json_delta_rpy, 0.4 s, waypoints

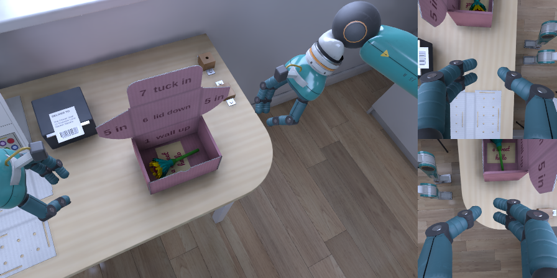R 558 -231 204, 0 42 -91, 100 1 0, 16, tips 0 -17 145, 12 17 147, -12 16 147. L 555 200 202, 1 -42 -91, -100 -1 -1, 29, tips 0 24 146, 12 -23 147, -12 -23 146. Base. Camera 309 84 746, 39 -28 -88, -41 -91 11

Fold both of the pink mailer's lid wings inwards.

{"right": {"position": {"x": 111.2, "y": 30.5, "z": -2.3}, "rotation": {"roll": 0.1, "pitch": 1.9, "yaw": -1.6}, "grip": 0.24, "thumb": {"thumb_x": 0.0, "thumb_y": -7.0, "thumb_z": 0.0}, "index": {"index_x": 0.0, "index_y": 6.0, "index_z": 0.0}, "middle": {"middle_x": 0.0, "middle_y": 7.0, "middle_z": 0.0}}, "left": {"position": {"x": 113.0, "y": -69.4, "z": -7.6}, "rotation": {"roll": -9.1, "pitch": 1.9, "yaw": 1.7}, "grip": 0.24, "thumb": {"thumb_x": 0.0, "thumb_y": 0.3, "thumb_z": 0.1}, "index": {"index_x": 0.0, "index_y": -0.4, "index_z": 0.2}, "middle": {"middle_x": 0.0, "middle_y": -0.1, "middle_z": 0.8}}, "base": {"forward": -0.2, "left": 0.0, "turn_left": 0.0}}
